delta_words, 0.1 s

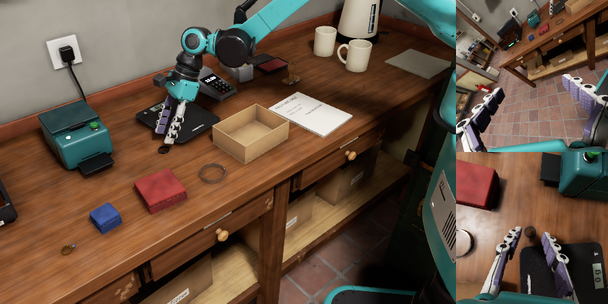R -181 618 885, -38 89 -24, -53 0 85, 46. L 262 432 168, -76 47 46, 64 40 65, 116. Camera 674, -1 62 79, 100 2 0

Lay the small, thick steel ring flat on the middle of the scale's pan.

R down 10 near 2 ccw 6 L right 0 tipaway 0
